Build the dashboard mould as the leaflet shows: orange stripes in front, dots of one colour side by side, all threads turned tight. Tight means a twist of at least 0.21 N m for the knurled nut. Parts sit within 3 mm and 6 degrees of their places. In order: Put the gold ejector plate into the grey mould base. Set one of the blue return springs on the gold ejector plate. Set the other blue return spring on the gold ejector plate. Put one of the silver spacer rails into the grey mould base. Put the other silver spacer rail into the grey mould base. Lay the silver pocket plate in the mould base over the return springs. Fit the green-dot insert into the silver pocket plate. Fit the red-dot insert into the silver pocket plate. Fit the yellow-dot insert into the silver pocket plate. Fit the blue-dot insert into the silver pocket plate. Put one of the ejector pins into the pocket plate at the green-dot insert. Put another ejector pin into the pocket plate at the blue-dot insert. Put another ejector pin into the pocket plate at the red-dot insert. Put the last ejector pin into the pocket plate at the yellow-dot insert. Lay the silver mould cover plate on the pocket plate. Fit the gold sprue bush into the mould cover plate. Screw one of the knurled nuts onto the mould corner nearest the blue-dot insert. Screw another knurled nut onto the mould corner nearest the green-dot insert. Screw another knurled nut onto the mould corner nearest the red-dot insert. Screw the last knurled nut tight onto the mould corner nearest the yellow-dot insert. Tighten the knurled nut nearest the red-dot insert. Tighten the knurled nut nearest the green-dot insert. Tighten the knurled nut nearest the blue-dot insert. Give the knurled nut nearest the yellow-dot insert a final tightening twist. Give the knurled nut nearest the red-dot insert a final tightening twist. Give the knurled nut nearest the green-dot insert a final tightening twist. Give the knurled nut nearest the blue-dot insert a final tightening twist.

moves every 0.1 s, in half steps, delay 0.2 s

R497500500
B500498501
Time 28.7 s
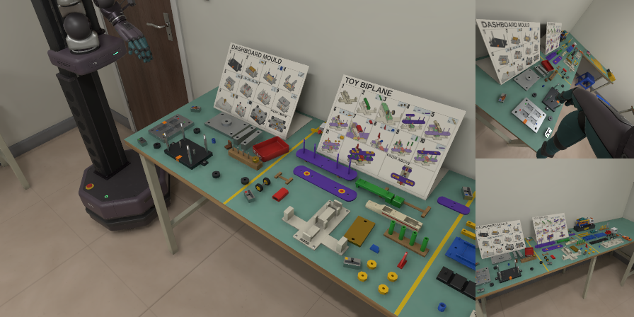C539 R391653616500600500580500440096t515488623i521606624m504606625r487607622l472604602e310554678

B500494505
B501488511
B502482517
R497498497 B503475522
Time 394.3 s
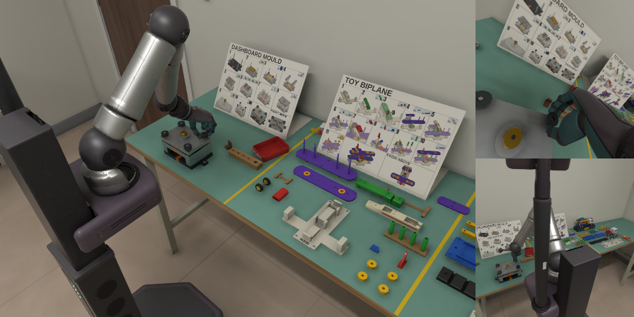C539 R454706549503600504585495552022t514528624i524564626m506564625r490543556l478542551e453582488

Rt500498500i500503500m500503500
R504498501t500496500i500504500m500504500
R508498509498500499500t500493500i500509500m500508500r500499502l500499501
R509498524t501494500i500507499m500506500r500498506l501498505
R509498539t501497500i500503499r500498504l500499503
R521498543t502500500r500497504l501498503e510516513
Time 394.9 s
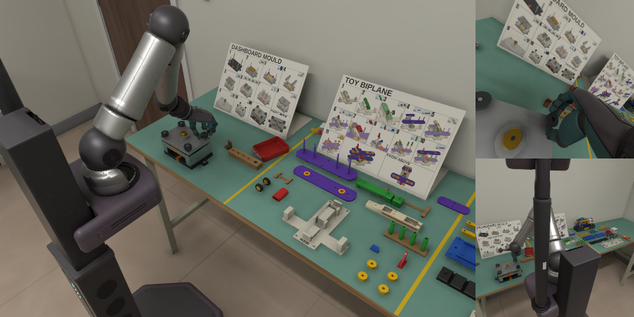C539 R454706549503600503585495552032t514523624i524570626m506569625r490543556l478542551e453582488

R537498537i500499500r500498504l501498503
R553498516500500500500t501505500m501500500
R555498493t499507499
R541500468t497507499r500500502l500500501
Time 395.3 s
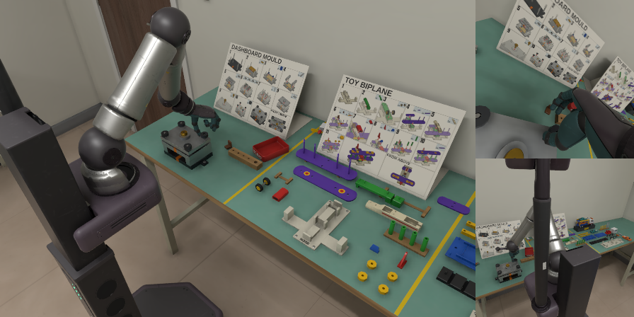C539 R457706556503600503585496552043t516515625i524573625m506573625r490540562l479539556e454584490

R520500450t493505499
R489500444t492500500r500501501l500501501
R463500453t493496501r500501501
R446502475t495492501l500501501
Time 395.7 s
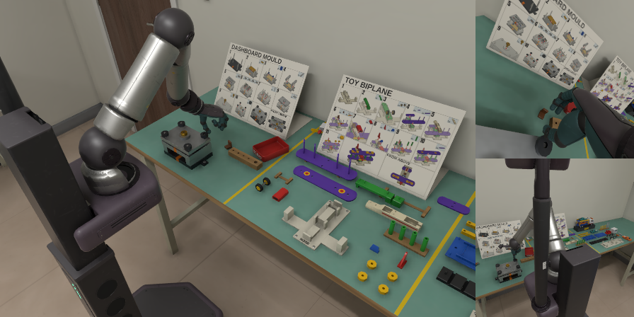C539 R464706554503600503585496552032t519526623i524573625m507573625r490539565l479538558e456583487

R441502499t499490502
R457502525t502489502
R479500542t506493501e498516526
R513500547t507497500e508518516
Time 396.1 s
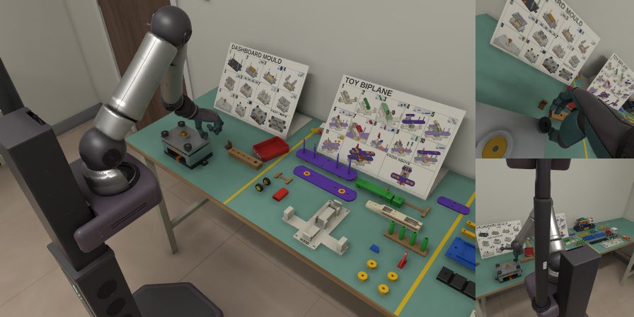C539 R458706549504600503585496552034t508523623i524572625m507573625r490540566l479539559e454582487

R537498537t505501500e514516505
R551498515t503503500
R553498492t501507500
R539500467t498509499
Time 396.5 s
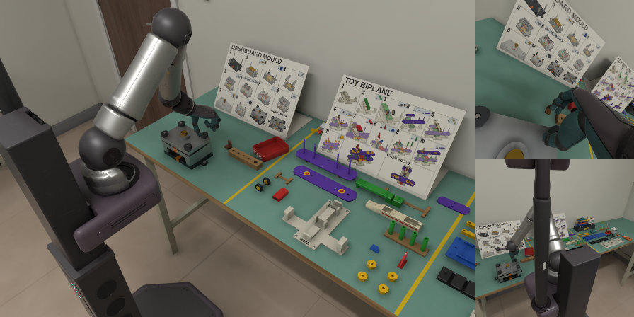C539 R458706557503600502585496552046t517512625i524572625m507573625r490540566l479539559e455585490

R520500450t493508499
R490500443t490503499
R462502450t490497500
R446502472t492492501
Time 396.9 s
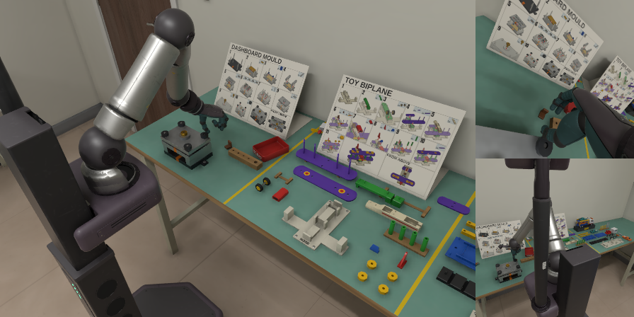C539 R464706554503600503585496552032t522525623i524572625m507573625r490540566l479539559e456584487

R441502499t497489502
R457502525t501488502
R478500543t505491502
R510500547t507496501e507518518
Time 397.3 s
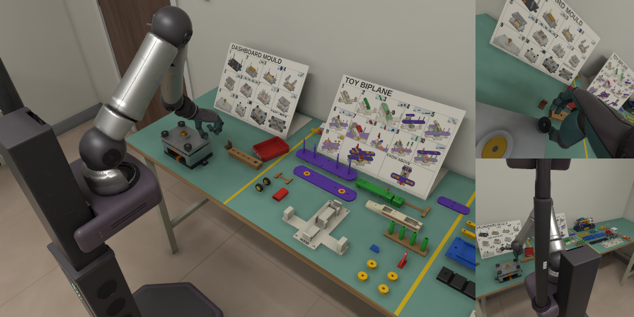C539 R458706549504600503585495552034t507524623i524572625m507573625r490540566l479539559e454582487

R536500539t506500501e514516505
R551498515t504504500e519510491
R553498492t502507500e517502480
R539498467t499509499
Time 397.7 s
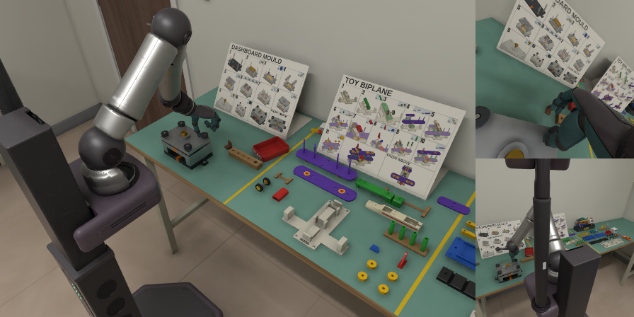C539 R457707556503600502585496552046t515512625i524572625m507573625r490540566l479539559e454585491

R520500450t494509499
R488502442t491504499
R462502450t490498500
R444502471t492492501
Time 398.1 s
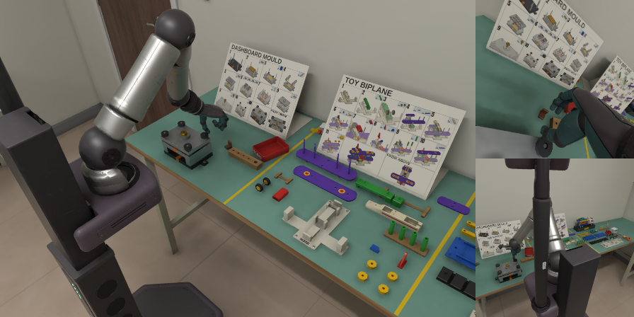C539 R464706554504600503585496552033t523525624i524572625m507573625r490540566l479539559e456584487

R440502498t496488502
R455502524t500487502
R478502543t505491501
R511500546t507497501
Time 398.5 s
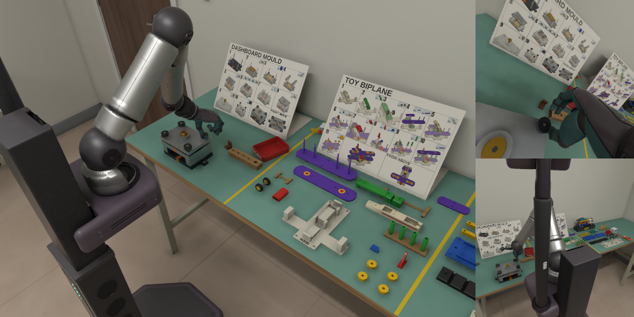C539 R458707549504600503585495552033t508524623i524572625m507573625r490540566l479539559e455582487

R537500537t506501500
R551498515t504504500
R553498492t501508500e520504480
R539498467t498509500e519496471
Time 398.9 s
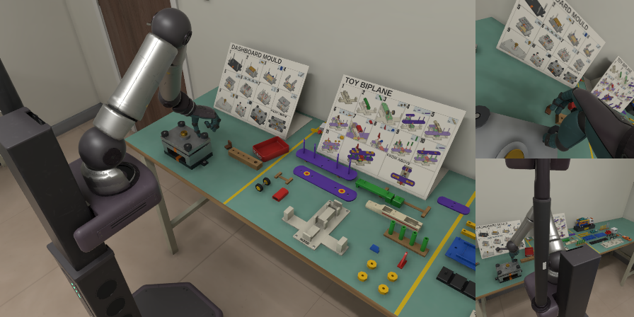C539 R457707556503600502585496552047t515511625i524572625m507573625r490540566l479539559e454585491

R520500450t493509499
R487502443t491503499
R461502451t490498500
R445502474t493493501
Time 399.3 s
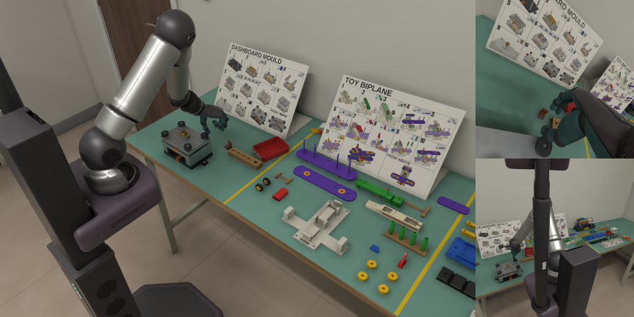C539 R464707554504600503586495552033t522525624i524572625m507573625r490540566l479539559e456584487

R440502498t497489502
R455502524t501489502
R476500542t506492501
R511498546t508497500
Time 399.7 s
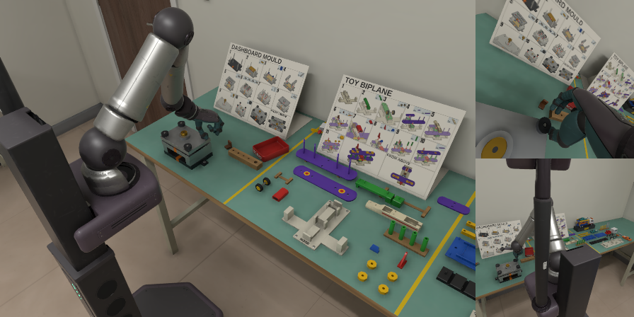C539 R458707549504600503585495552034t507524623i524572625m507573625r490540566l479539559e455583487

R537498537t506501500
R551498515t504503500
R553498492t501507500
R539498467t498509499e517496473
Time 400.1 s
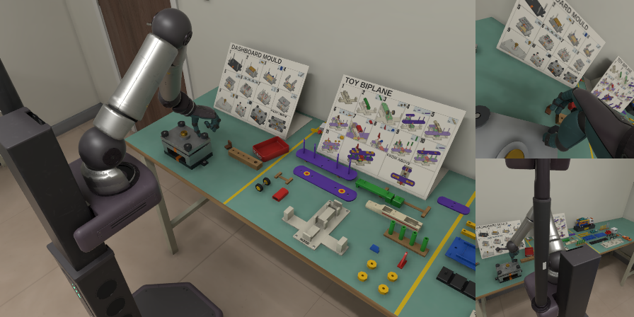C539 R457707556503600502585496552046t516512625i524572625m507573625r490540566l479539559e454585491

R520500450t493508499e514490471
R487500443t491503500e505490479
R461502451t491498500
R445502474t493493501
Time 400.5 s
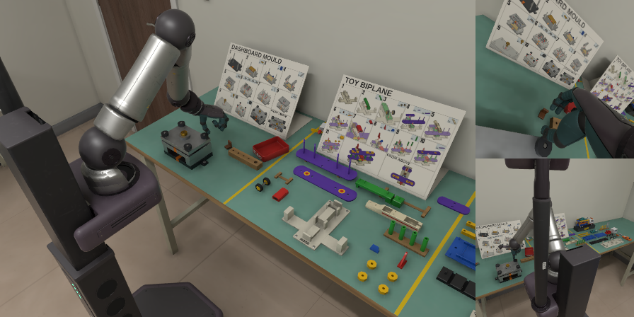C539 R464707554504600503585495552033t522525623i524572625m507573625r490540566l479539559e456584487

R441502499t497490502
R455500524t501489502
R476500542t506492501
R508500546t508497501
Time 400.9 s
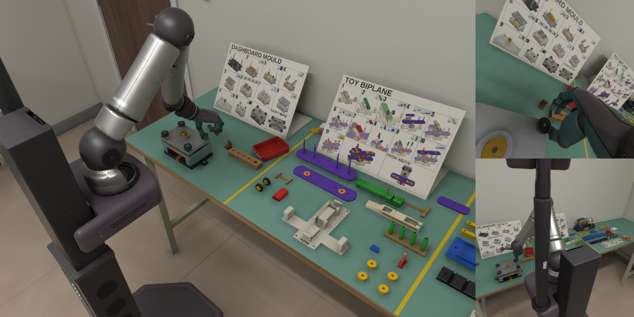C539 R458707549504600503585495552034t507524623i524572625m507573625r490540566l479539559e455583487

R532498541t507501500
R533496529t505505500
R523496519t501506500
R507496510t499506500
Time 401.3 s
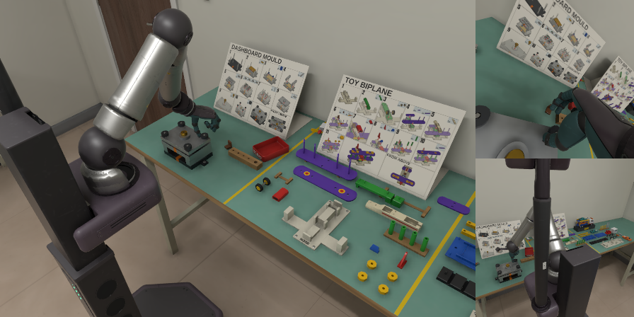C539 R458707557503600502585496552045t517513625i524572625m507573625r490540566l479539559e455585491

Rt498504500
hold
hold
hold
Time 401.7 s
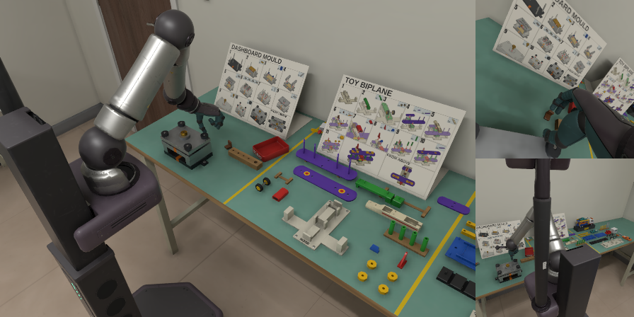C539 R460707559503600502585496552038t516520625i524572625m507573625r490540566l479539559e455586491

R497472490500478500500t500498500i500502500m500502500
R490448480500452500500e496452435
R476448458501420498500e506446405
R464474438500400500500e528466394
R464512441500402500500
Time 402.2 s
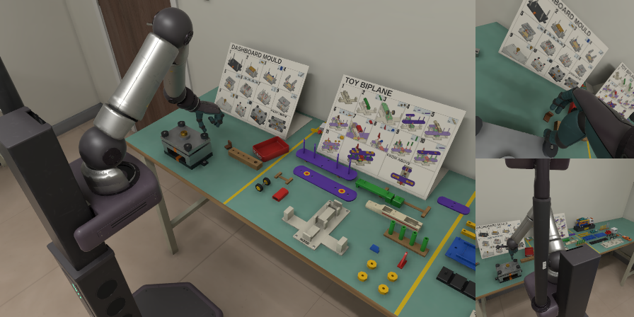C539 R459703559503600503579496561040t515519625i524574625m507574625r490540566l479539559e454582487

R473538455500420500500t500507500i500495500m500495500
R485544477502450501500
R493536490t500506500i500495500m500495500
R496520495t500506500i500495500m500495500
